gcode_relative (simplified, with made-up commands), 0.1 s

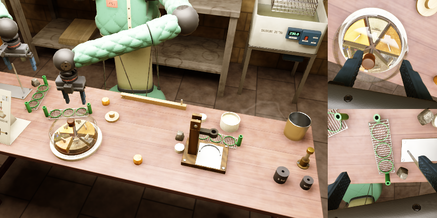R 607 -414 225, 0 0 -100, 0 -100 0, 110. L 812 -102 213, 1 0 -100, 2 100 0, 60. Base. Camera 1754 325 1093, -72 -4 -69, -6 100 1

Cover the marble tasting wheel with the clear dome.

T2 G91 G1 X-11.1 Y4.8 Z7.8
